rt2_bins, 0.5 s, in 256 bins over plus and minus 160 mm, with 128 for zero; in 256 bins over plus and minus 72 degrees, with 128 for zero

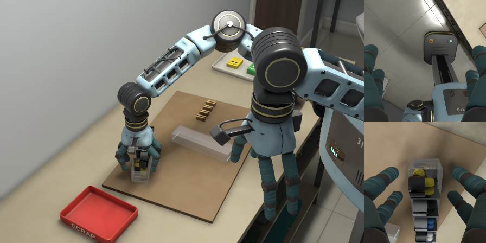R 545 -334 73, -1 1 -100, 91 -41 -1, 64, tips 19 -40 131, 19 40 131, -19 39 131, -19 -40 132. L 462 197 474, 0 0 -100, 0 -100 0, 112, tips 19 66 131, 19 -66 131, -19 -66 131, -19 66 131. Base. Camera 766 705 1040, -25 -75 -61, -95 32 0

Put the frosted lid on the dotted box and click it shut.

0 104 120 148 127 129 100 109 128 128 128 128 128 128 128 128 128 128 128 128 128 128 128 128 128 128 0 128 128 128 128 128 128 128 128 128 128 128 128 128 128 128
